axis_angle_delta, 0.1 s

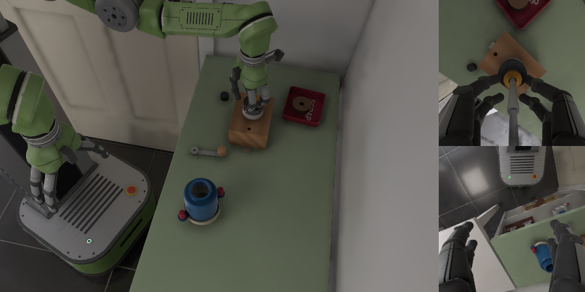R 374 -108 236, 0 0 -100, 0 100 0, 126, tips 18 -74 147, 18 74 147, -18 74 147, -18 -74 147. L 542 329 139, 0 0 -100, 87 -49 -1, 38, tips 18 27 146, 18 -27 146, -18 -21 145, -18 21 145. Base. Camera 824 -256 918, -29 45 -84, 85 53 0

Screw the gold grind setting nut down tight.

right position: 0.0 0.0 0.0; rotation: 0.43 -0.90 -0.09 0.1
left position: 0.9 -0.2 0.0; rotation: 0.00 0.00 1.00 30.0; gripper: 3.7; thumb: 0.0 -0.1 0.0; index: 0.0 0.0 0.0; middle: 0.0 -0.3 0.1; ring: 0.0 0.4 0.1
base: 0.0 0.0 0.0
